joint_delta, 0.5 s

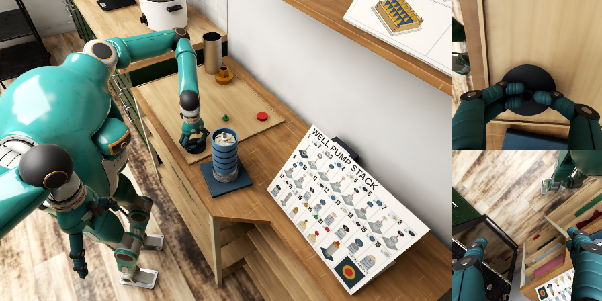R joints -14 104 61 126 -57 108 138, 254 -360 1135, 0 -1 -100, 0 100 -1, 126, tips 0 -75 146, 12 74 147, -12 74 147. L joints 71 67 -77 127 -109 76 117, 343 199 816, 0 -1 -100, 78 63 0, 14, tips 0 19 129, 12 -12 131, -12 -13 130. Torso joints 469. Base. Camera 558 -613 1730, -7 66 -75, 99 10 -1

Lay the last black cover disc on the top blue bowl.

R501499501500500501500500 L587544551544622553510486t500497499i500504498m500503499 B500500500
